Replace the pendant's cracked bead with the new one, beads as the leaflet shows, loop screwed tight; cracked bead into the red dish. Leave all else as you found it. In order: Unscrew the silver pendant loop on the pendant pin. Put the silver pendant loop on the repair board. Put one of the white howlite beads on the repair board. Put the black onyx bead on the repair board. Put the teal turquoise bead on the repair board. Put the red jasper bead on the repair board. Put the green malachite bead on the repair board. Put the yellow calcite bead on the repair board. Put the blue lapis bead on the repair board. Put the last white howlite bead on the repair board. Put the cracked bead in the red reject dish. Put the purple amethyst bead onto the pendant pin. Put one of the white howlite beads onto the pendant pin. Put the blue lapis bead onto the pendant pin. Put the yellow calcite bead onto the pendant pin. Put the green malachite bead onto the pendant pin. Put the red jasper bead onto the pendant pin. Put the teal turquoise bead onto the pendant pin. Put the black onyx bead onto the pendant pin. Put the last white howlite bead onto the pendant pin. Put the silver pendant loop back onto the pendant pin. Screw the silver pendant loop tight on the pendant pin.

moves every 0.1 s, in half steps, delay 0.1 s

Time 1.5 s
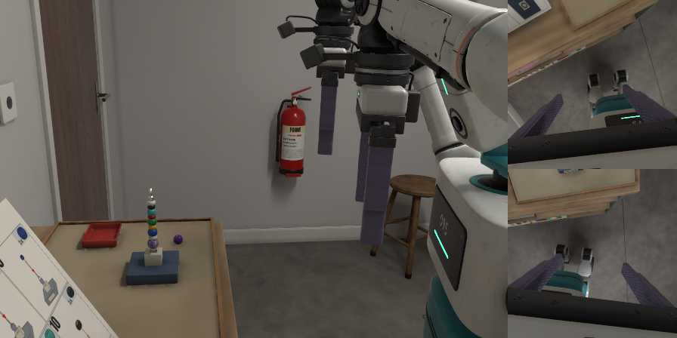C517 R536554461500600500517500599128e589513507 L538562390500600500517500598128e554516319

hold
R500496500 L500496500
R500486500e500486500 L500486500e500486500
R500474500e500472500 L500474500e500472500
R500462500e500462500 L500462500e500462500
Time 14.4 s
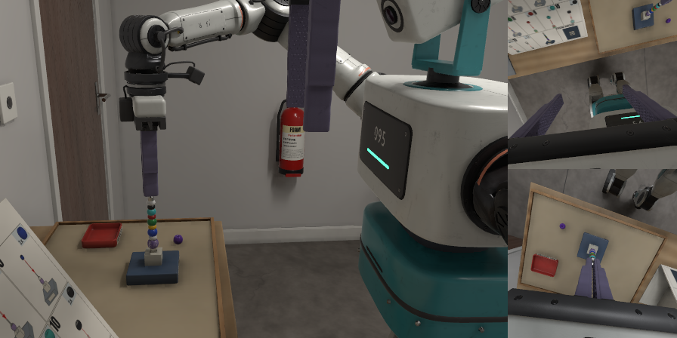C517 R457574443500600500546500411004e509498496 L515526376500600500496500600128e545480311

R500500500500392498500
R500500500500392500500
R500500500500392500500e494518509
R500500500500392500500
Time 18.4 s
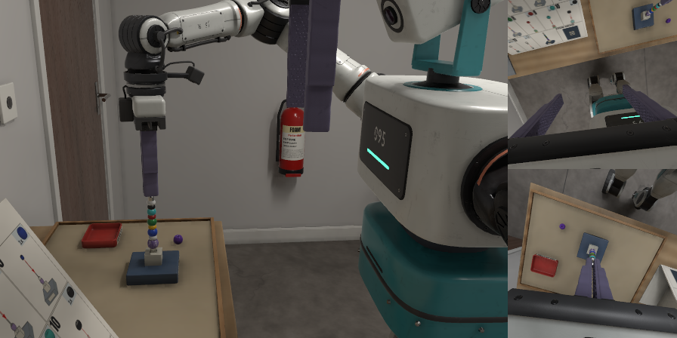C517 R457574443500600500537500407004e509498496 L515526376500600500496500600128e545481311

R500500500500392500500
R500500500500392500500
R500498500500392500500
R500498500500392500500e492518506
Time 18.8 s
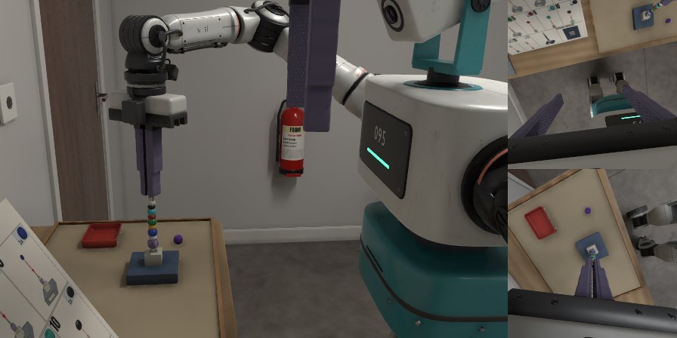C517 R457574443500600500597500474004e506504499 L514526376500600500496500600128e545480311

R500500500500392500500
R500500500500392500500
R500500500500392500500e493514503
R500500500502392500500
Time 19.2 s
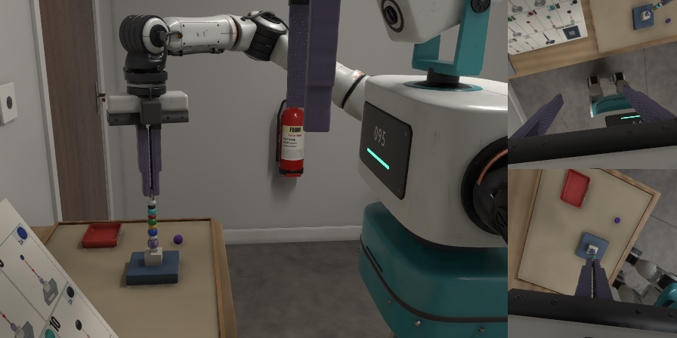C517 R457574443500600500584500555004e505508501 L515526376500600500496500600128e545481311

R500500500502392500500
R500500500500392500500
R500500500500398500519e495512503
R500500500500428500500
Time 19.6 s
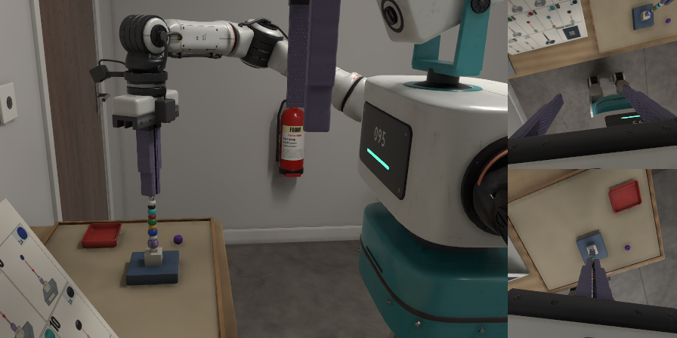C517 R457574443500600500516500599004e503512502 L514526376500600500496500600128e545481311

R500500500502460500500
R500500500500482500500
hold
R500500500500500500500
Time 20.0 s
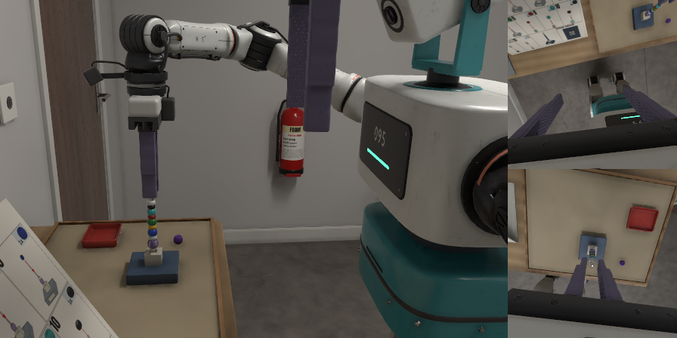C517 R457574443500600500488500599023e503512502 L515526376500600500496500600128e545481311

hold
hold
hold
R500500500500512500500
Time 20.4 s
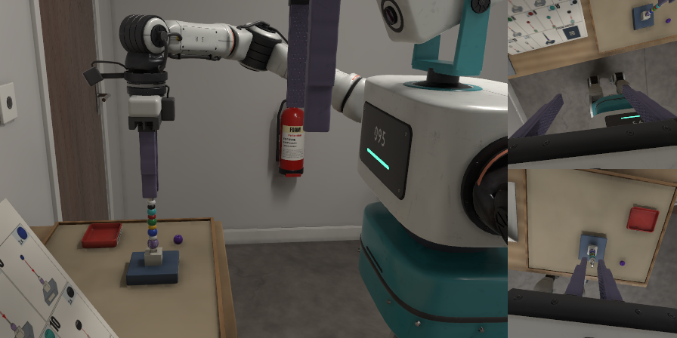C517 R457574443500600500488500599023e503512502 L515526376500600500496500600128e545481311

R500500500500530500500
R500500500500562500500
R500500500500592500500e505484495
R500500500500606500500
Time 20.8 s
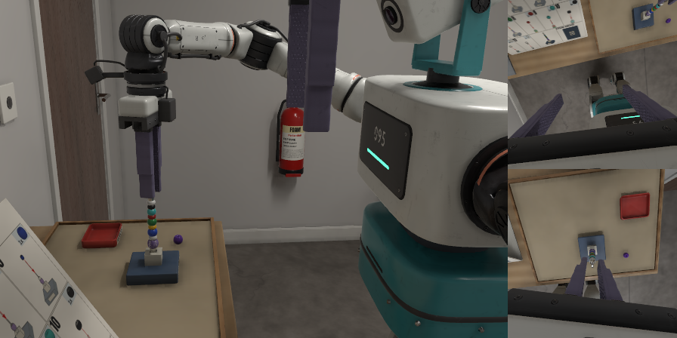C517 R457574443500600501533500594023e504510501 L514526376500600500496500600128e545481311

R500500500498608500500
R500500500500608502500e509480496
R500500500500608500500
R500498500500608500500
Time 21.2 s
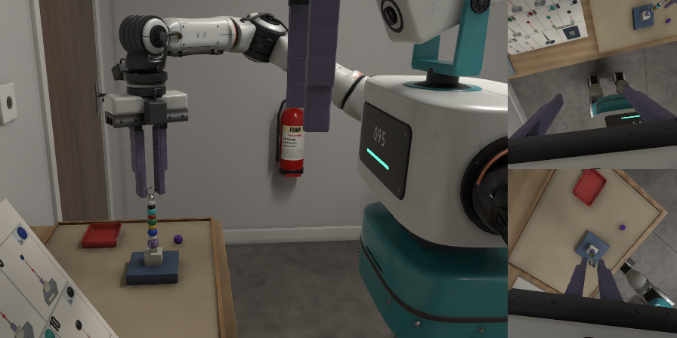C517 R457574443500600501592500538023e505507500 L515526376500600500496500600128e545481311

R500500500498608502500e509480496
R500500500500608502500
R500500500500608500500
R500500500498608500500e509478490
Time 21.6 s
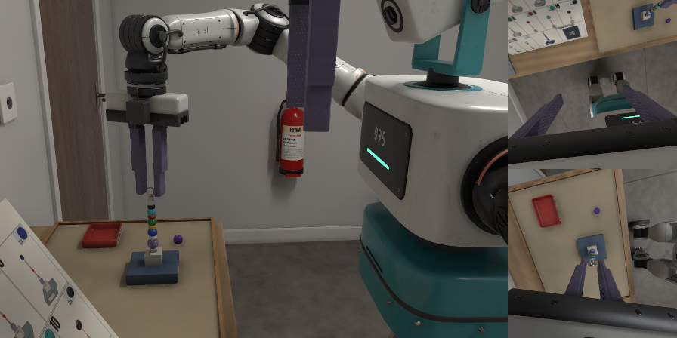C517 R457574443500600501590500457023e507503498 L515526376500600500496500600128e545481311

R500500500500608502500
R500498500500608500500
R500500500500602500477
R500500500500572500500
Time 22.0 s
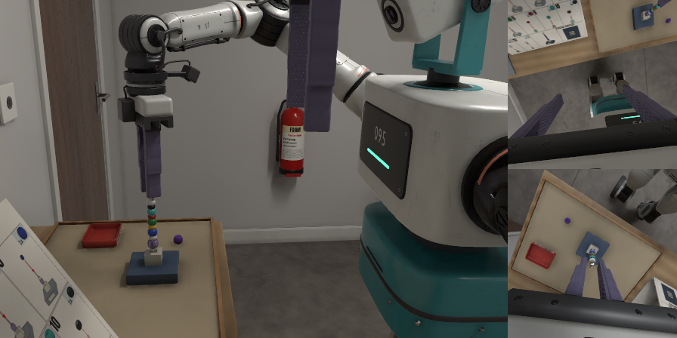C517 R457574443500600500530500405023e509498496 L515526376500600500496500600128e545480311

R500500500500540502500
R500500500500518502500
R500500500500504500500
R500500500500488500500
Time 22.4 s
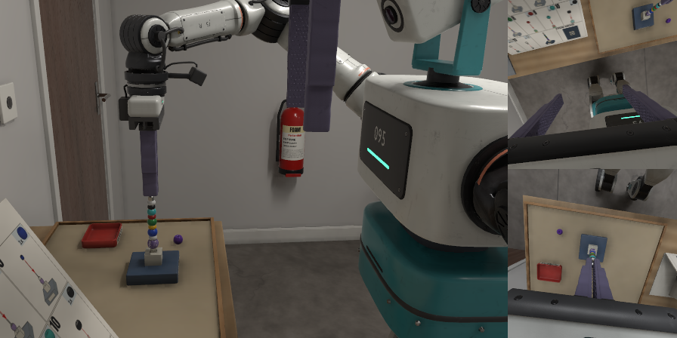C517 R457574443500600500512500401004e509497495 L515526376500600500496500600128e545480311

R500500500500470500500e500502500
R500500500500438500500
R500500500500408500500
R500500500500394498500
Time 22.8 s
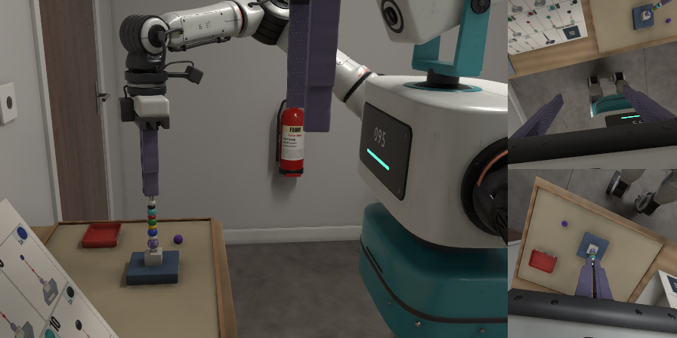C517 R457574443499600500554500416004e508499497 L515526376500600500496500600128e545481311

R500500500500392498500e490518508
R500500500500392500500
R500500500500392500500
R500500500502392500500
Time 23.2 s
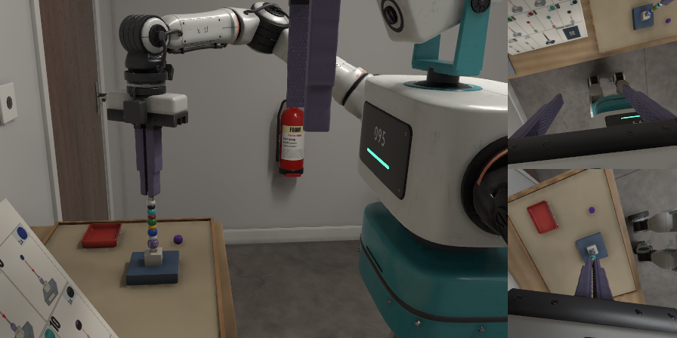C517 R457574443500600500599500484004e506504499 L515526376500600500496500600128e545480311

R500500500502392500500e493516505
R500500500500392500500
R500500502500392500500
R500500500502392500500e493514503
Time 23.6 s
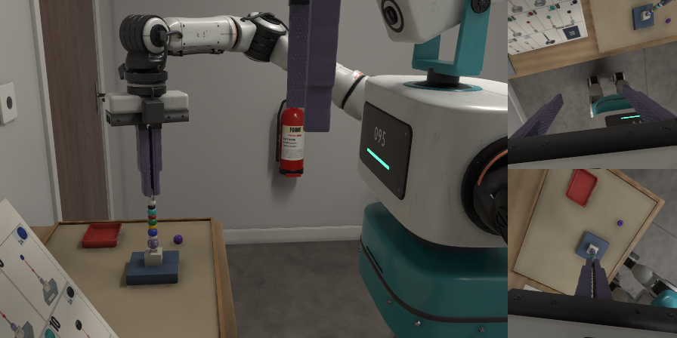C517 R457574443500600500578500563004e504509501 L515526376500600500496500600128e545481311

R500500500502392500500
R500500500502392500500
R498500500500398500519e496512501
R498500500500426500500
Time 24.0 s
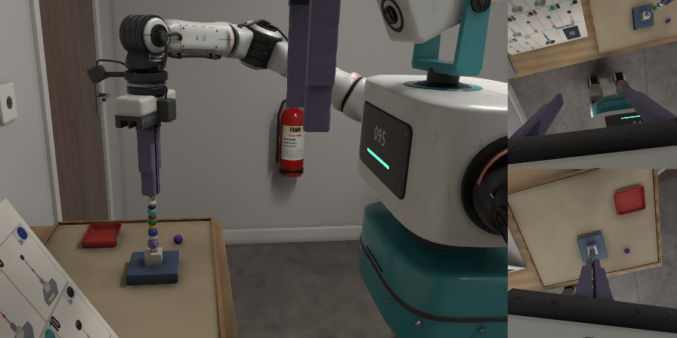C517 R457574443500600500507500600004e503512502 L514526376500600500496500600128e545481311

R500500500502458500500
R500500500502482500500
R500500500500498500500
R500500500500512502500
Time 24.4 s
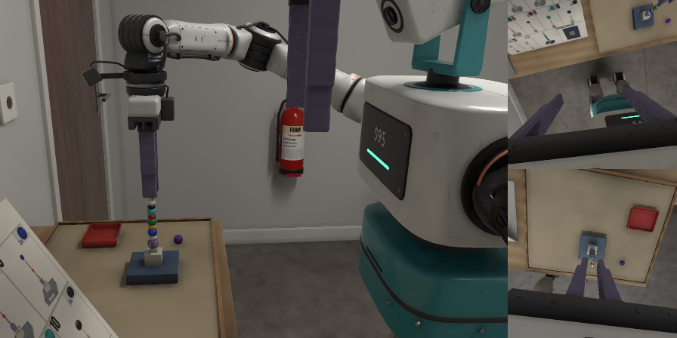C517 R457574443500600500488500599023e503512501 L515526376500600500496500600128e545481311

R500500500500530502500
R500500500500562500500
R500500500498592500500
R500500500500606500500e507480495
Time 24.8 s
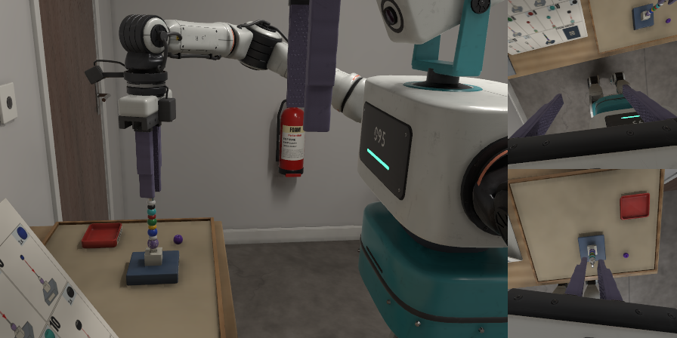C517 R457574443500600500533500594023e503511501 L514526376500600500496500600128e545481311

R500500500500608500500
R500498500500608500500
R500500500498608500500e509482496
R500500500500608502500
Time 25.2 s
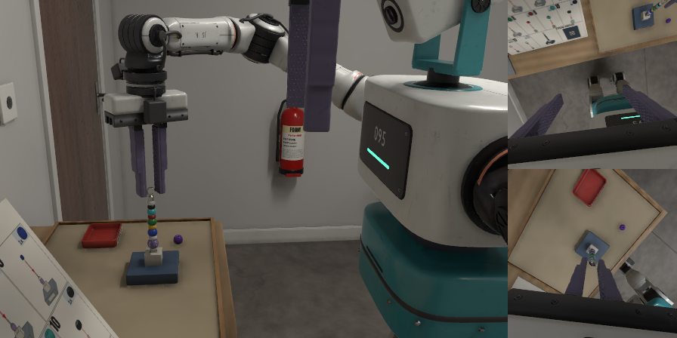C517 R457574443500600500588499548023e504508500 L515526376500600500496500600128e545480311

R500500500500608502500
R500500500500608500500
R500500500498608500500e508478492
R500500500500608502500
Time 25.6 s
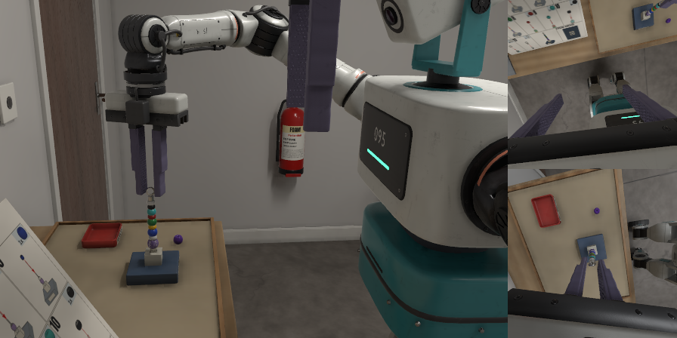C517 R457574443500600500590500457023e507503498 L514526376500600500496500600128e545480311

R500500500500608502500
R500500500500608500500e511478488
R500500500500602500477
R500500500500572500500
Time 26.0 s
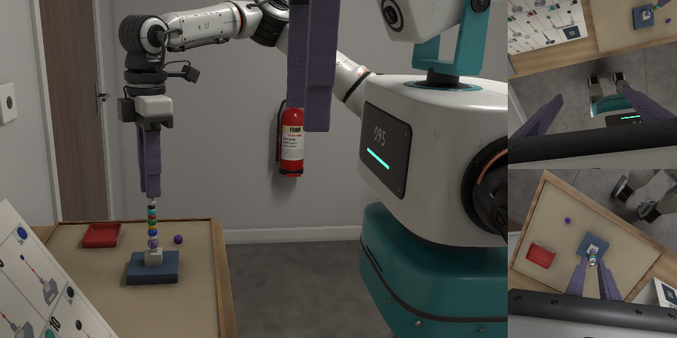C517 R457574443500600501539501408023e508499496 L514526376500600500496500600128e545480311

R500500500500540502500
R500500500500518500500
hold
R500500500500500500500
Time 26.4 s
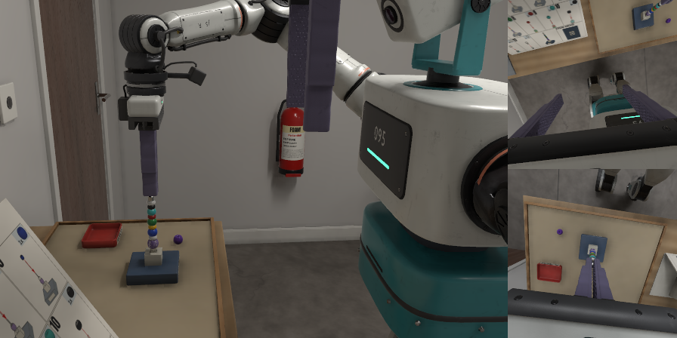C517 R457574443500600500512500401004e509497495 L515526376500600500496500600128e545480311

hold
hold
hold
R500500500500488500500
R500500500500470500500
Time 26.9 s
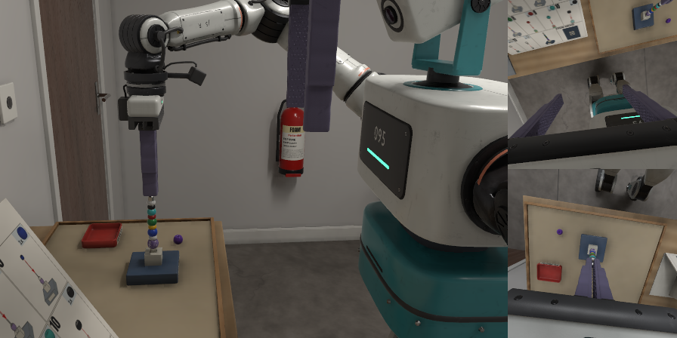C517 R457574443500600500513500401004e509497495 L515526376500600500496500600128e545480311

R500500500500438500500
R500500500500408500500e493516511
R500500500500394500500
R500500500500392500500
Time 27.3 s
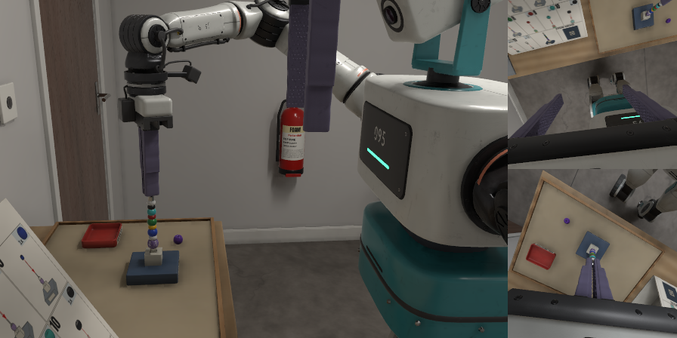C517 R457574443500600500563500422004e508501498 L514526376500600500496500600128e545480311

R500500500500392500500e492518508
R500500500500392498500
R500500500502392500500
R500500500500392500500
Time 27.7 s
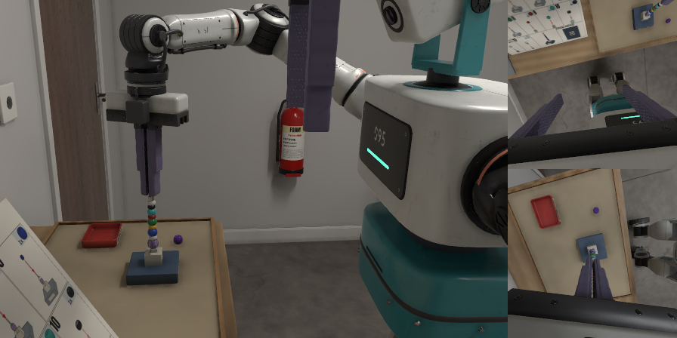C517 R457574443500600500600500495004e506505500 L515526376500600500496500600128e545481311

R500500500500392498500e493516505
R500500500502392500500
R500500500502392500500
R500500500500392500500
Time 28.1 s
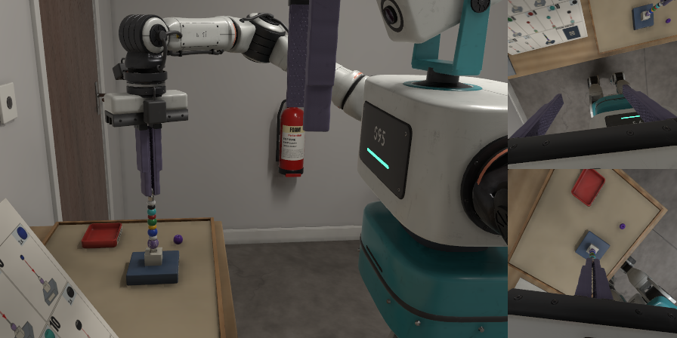C517 R457574443500600500571500571004e504510501 L515526376500600500496500600128e545480311

R500500500500392500500e494512501
R500500500502398500519
R500500500502428500500
R498500500500460500500
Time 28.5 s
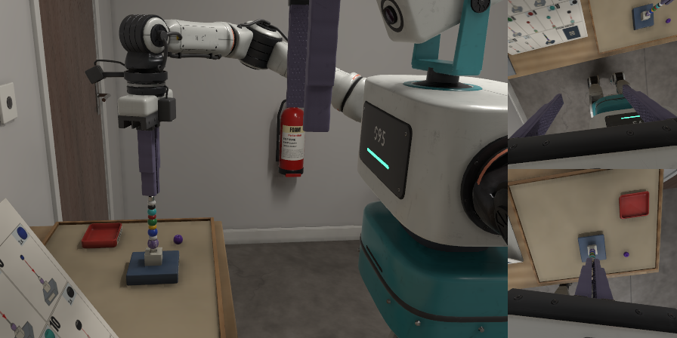C517 R457574443500600500501500600004e503512501 L515526376500600500496500600128e545480311

R498500502500482500500
R500500500500496500500
R502500500500512500500
R500500500500530500500
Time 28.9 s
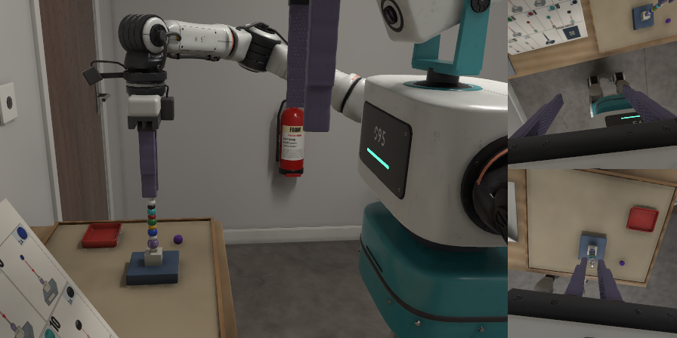C517 R457574443500600500490500599023e503513502 L515526376500600500496500600128e545480311

R500500500500562500500
R500500500500592500500e507482495
R500500500500606500500
R500498498500608502500
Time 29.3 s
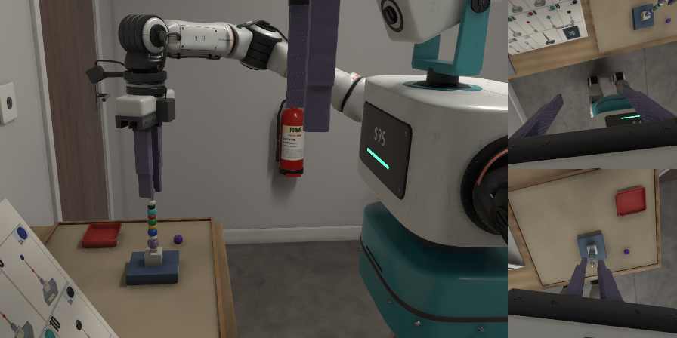C517 R457574443500600501533499594023e503511501 L514526376500600500496500600128e545481311

R500500500500608502500e509480498
R500500500498608500500
R500500500498608500500
R500500500500608500500e508480492
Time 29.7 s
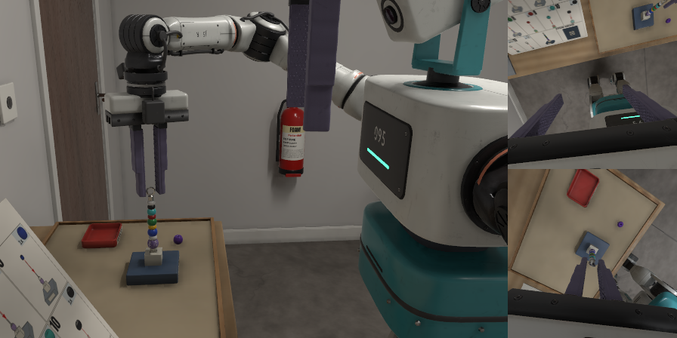C517 R457573443500600500596500528023e505506500 L515526376500600500496500600128e545480311

R500500500500608500500
R500500500500608502500
R500500500500608502500
R500500500500608500500e511476488
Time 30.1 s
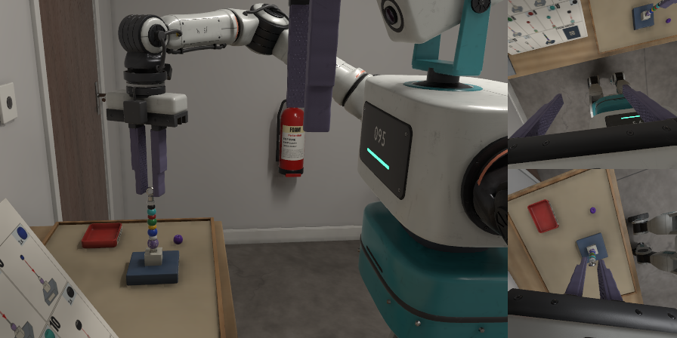C517 R457574443500600500590500457023e507503499 L515526376500600500496500600128e545480311

R500500500500608500500
R500498500500602502477
R500500500500572500500
R500500500500540500500
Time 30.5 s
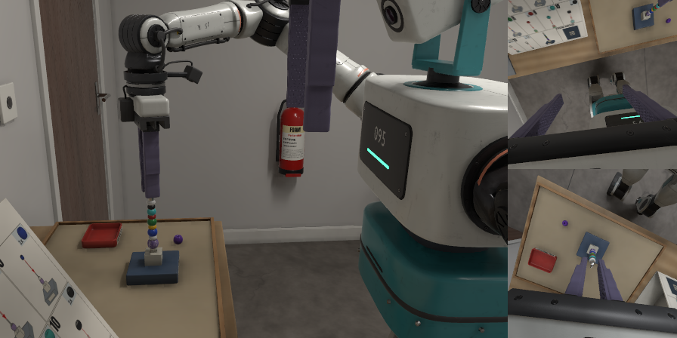C517 R457573443500600501524501403023e509498496 L515526376500600500496500600128e545480311

R500500500500518500500
R500500500500502500500
R500500500500488500500
R500500500500472500500e502500502
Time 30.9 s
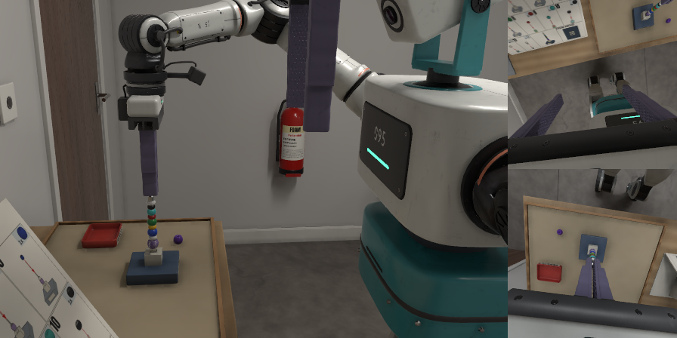C517 R457574443500600501514500401004e509498496 L515526376500600500496500600128e545480311

R500500500500438500500
R500500500500406500500
R500500500500394500500
R500500500500392500500e491518510
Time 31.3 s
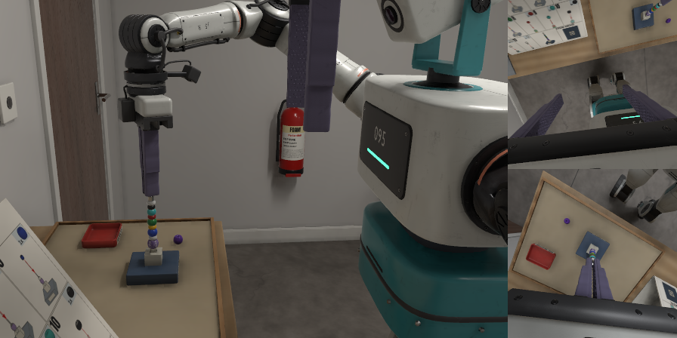C517 R457574443500600500563500423004e507501498 L514526376500600500496500600128e545480311

R500500500500392500500
R500500500500392500500
R500500500500392498500
R500500500500394498500e493516505
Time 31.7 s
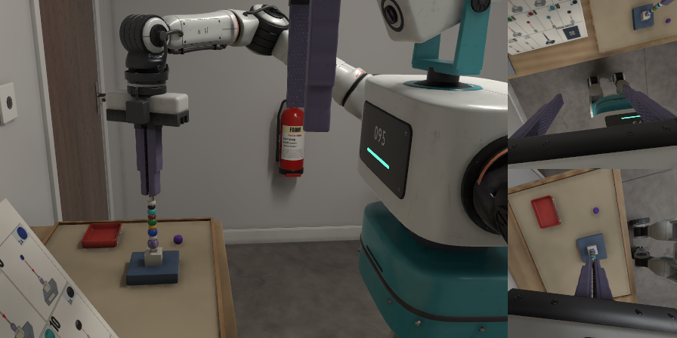C517 R457574443500600500600500495004e505506500 L515526376500600500496500600128e545480311

R500500500500394500500
R500500500500392500500
R500500500500392500500
R500500500500392500500e496512501
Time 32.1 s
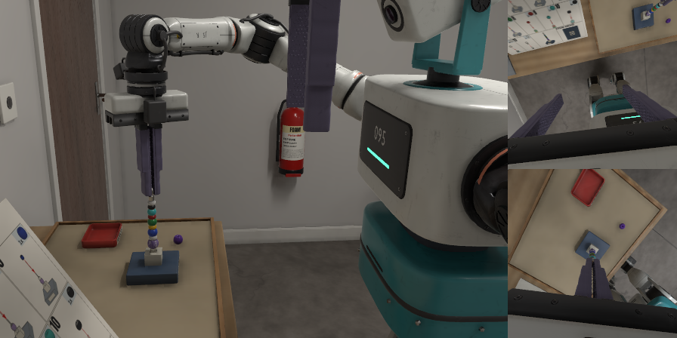C517 R457574443500600500571500570004e504510501 L515526376500600500496500600128e545480311

R500500500502392500500
R500500500502398500519
R500500500500426500500
R500500500500458500500
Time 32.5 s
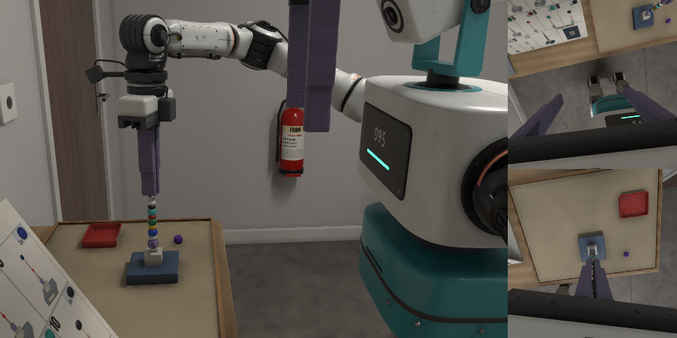C517 R457574443500600500501500600004e503513502 L515526376500600500496500600128e545481311

R500500500500482500500
hold
hold
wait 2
R500500500500512500500
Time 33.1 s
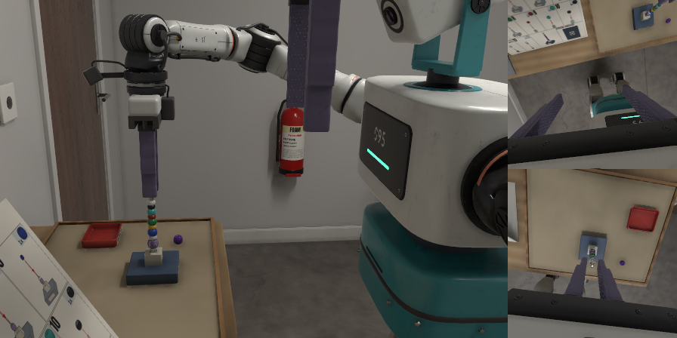C517 R457574443500600500488500599023e503513502 L515526376500600500496500600128e545481311

R500500500500530500500
R500500500500562500500e505484497
R500500500500592500500
R500498500500604500500
